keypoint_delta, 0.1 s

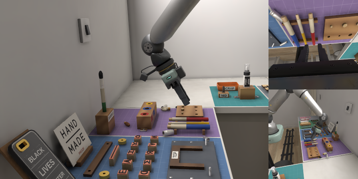R 159 284 911, 46 88 -9, 20 0 98, 26. Base. Camera 374, -2 25 97, 100 7 0

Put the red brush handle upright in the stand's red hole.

R500524500501499500500500500 B500500500
